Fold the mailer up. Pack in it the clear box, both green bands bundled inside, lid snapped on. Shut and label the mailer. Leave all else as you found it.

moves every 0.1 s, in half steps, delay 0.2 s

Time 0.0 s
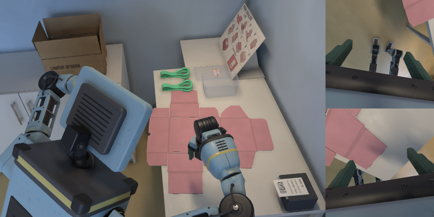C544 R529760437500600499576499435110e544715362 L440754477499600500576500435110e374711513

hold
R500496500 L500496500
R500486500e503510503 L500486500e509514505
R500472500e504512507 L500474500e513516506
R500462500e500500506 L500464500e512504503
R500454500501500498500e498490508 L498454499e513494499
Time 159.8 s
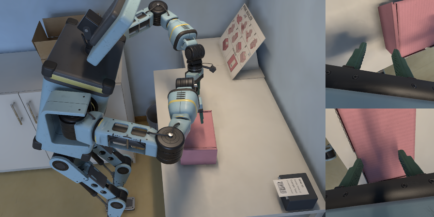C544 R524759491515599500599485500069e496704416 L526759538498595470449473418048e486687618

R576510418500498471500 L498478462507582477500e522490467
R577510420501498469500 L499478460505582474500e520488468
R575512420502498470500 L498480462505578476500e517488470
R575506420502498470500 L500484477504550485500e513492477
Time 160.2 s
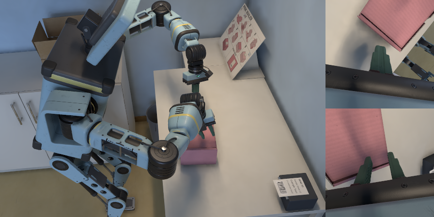C544 R542762471539592502592461502034e489705398 L526753529498597476405491471000e492684609

R573508419501498469500e468508453 L500496494
R573508419501498469500 L500502500500502500500
R577500420501498469500
R573510419502498471500
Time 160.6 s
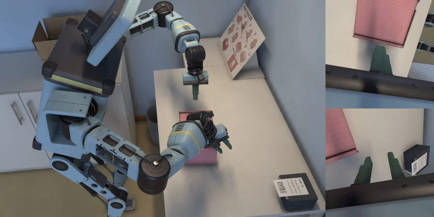C544 R556764456556583503582444503034e483706390 L526751525500598478400500501000e494683606

R573508419502498470500
R573508419501500469500
R573506419502500471500
R571506418502498478500e496512499
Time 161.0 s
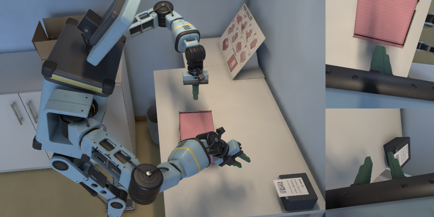C544 R572764438573568505568427504034e477709384 L526751525500597478400500501000e494683606

R566508423501498484500e504506507
R542504454501500490500e506506508
Re503504505
hold
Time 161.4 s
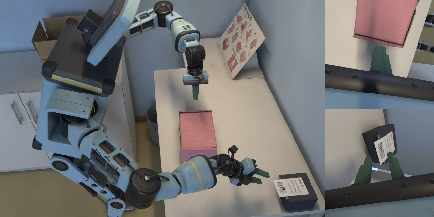C544 R587766421584554506554416504034e476712383 L526751525500597478400500501000e494683606

hold
hold
hold
R506524500501500498500
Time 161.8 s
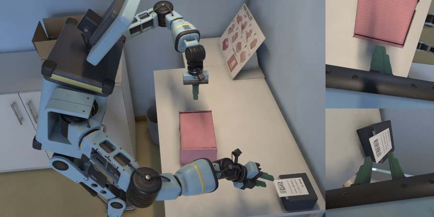C544 R589766419585553506553415504034e476713384 L526751525500597478400500501000e494682606

R515546498501502496500
R525556499501502496500
R534544499499502496500
R537530502
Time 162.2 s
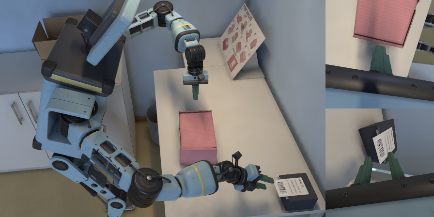C544 R591772419585552506551414503034e478718388 L526751525500597478400500501000e494683606

R536512504501500498492
R532502503
R525500501500500500469
R515494500
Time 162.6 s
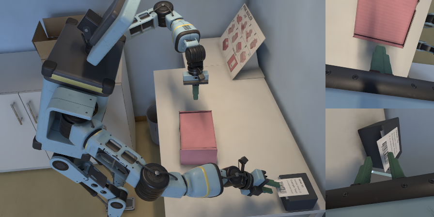C544 R598777419586550506550413503031e482721395 L526751525500597478400500501000e494682606

R506494500
R502506499
R498516499 L504504499
R498512499
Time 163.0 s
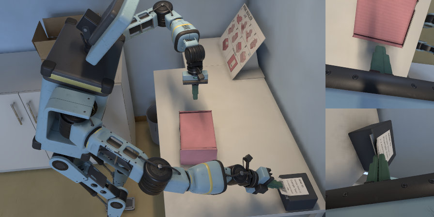C544 R602774419588548506548412504000e484719398 L525750526500597478400500501000e494683606

R498510499
hold
R498510499
hold
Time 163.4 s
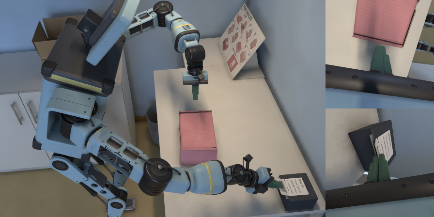C544 R602774419587548506548412503000e484719398 L526751525500597478400500501000e494683606

hold
R492502498
R486490498
R473468499
R466444501
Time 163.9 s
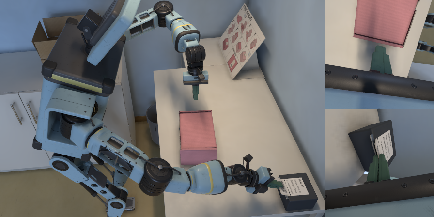C544 R602774419587549506549413503000e484719398 L526751526500597478400500501000e494683606

R466426517
R468414539
R462418560e491458474
R453434570499498498500e492472483
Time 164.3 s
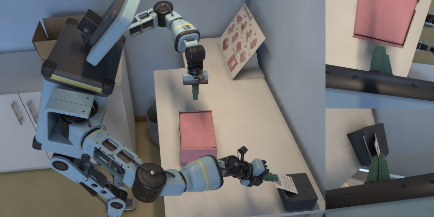C544 R594758423587550506550413503000e479711387 L526751525500597478400500501000e493683606

R445460582500498492500e492500491
R441482589501498488500
R440502593501498488500
R442500594502498486500 L507500504
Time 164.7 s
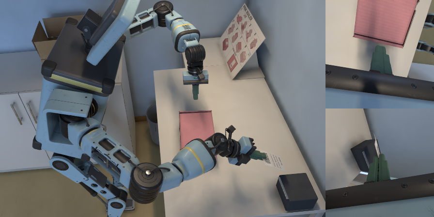C544 R584749437588546506546411503000e478708385 L526751525500597478400500501000e493682606

R440502595502498486500 L534502520500494500500
R440502595502496486500e512532530 L562504538500488500500
R440500593502496486500e517530536 L576504547500486500500
R440500593501498488500 L578504547500488500500
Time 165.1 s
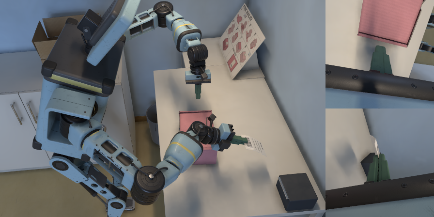C544 R569749460593536509536407503000e479717390 L533751529501597478400500497000e493684607

R440506595501498488500 L576504547500488500500
R440500593502498486500 L571502543500488500500
R440502593502498486500e517538563 L544502527500492500500
R440500593502498486500e518534570 L516500509
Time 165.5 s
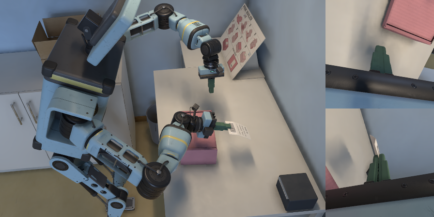C544 R558749478595528511528404503000e482724397 L547752538502597478401500489000e494686606

R438502593501496488500e514534575 L502500501
R442502585501498488500e510534574
R466502555500498492500
R488500519
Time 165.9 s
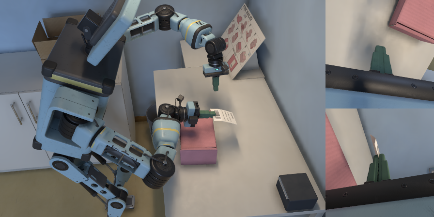C544 R545749498597518513518402502000e486732412 L551752541503597478401500486000e494687605

R500500500
hold
B499500499
B490502491
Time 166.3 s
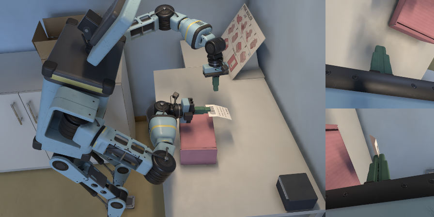C544 R542749503598515514515401502000e486734418 L551752540503597478401500486000e494687605

B476505477
B462508463
B455510457
B457509460
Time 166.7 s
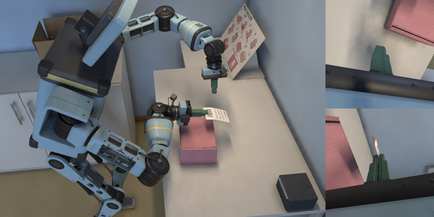C544 R536750498598516509516401501000e479734417 L547753535501597478400499491000e493687604

B469507471
B486503486
hold
hold
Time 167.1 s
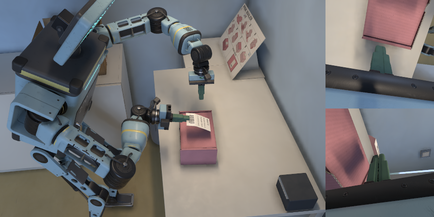C544 R517748490599515499515401500000e452734414 L532751525500597478400500501000e487687598

hold
hold
hold
hold
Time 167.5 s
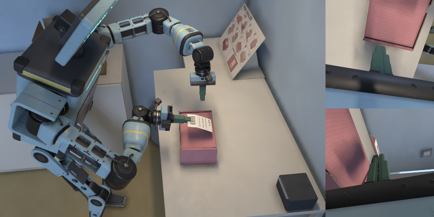C544 R519749489599516499516401500000e451734414 L534752525499597478400500501000e487687598

hold
R496538499 L502502463
R492574500 L503502426
R488578499 L502504405
